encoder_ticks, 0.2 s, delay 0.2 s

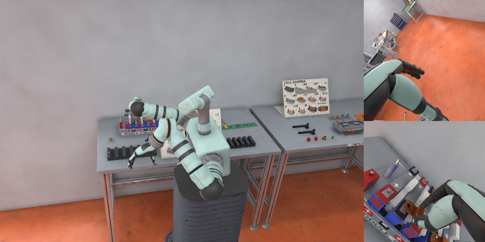R joints 114 22 126 109 -80 -34 -10, 351 -612 129, 0 -2 -100, -2 -100 2, 7, tips 13 25 104, 13 52 105, 6 37 53. L joints 115 95 -54 109 145 -124 89, 399 300 456, 0 0 -100, -100 0 0, 81, tips 13 10 103, 18 -89 104, 3 -90 105. Torso joints 243. Base. Camera 496 1310 1287, -21 -83 -52, -97 22 4
3349,2299,3480,3286,1138,1656,1937,7,13,25,104,13,52,105,6,37,53,3359,3124,1431,3293,3695,636,3055,81,13,10,103,18,-89,104,3,-90,105,243,0,0,2048

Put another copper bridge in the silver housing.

3337,2299,3491,3285,1163,1666,1915,0,14,37,101,14,42,102,6,37,53,3359,3124,1431,3293,3695,636,3055,81,13,10,103,18,-89,104,3,-90,105,243,0,0,2048
